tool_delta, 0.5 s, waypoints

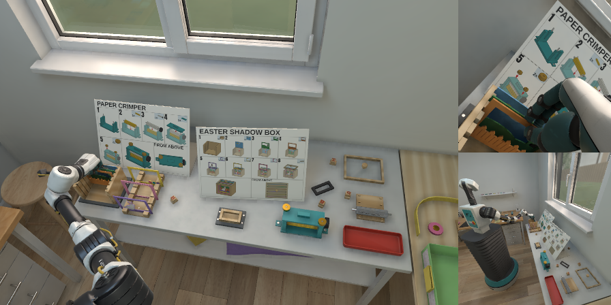R -611 1068 799, 6 97 24, 19 -25 95, 0, tips 15 41 124, 23 54 125, 6 53 125, -10 42 56, -22 42 51. Base. Camera 1202, -6 78 63, 100 7 0

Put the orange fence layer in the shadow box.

R501496516497500500500t500507498i499496499m500496498r500500500l501500501 B500500500
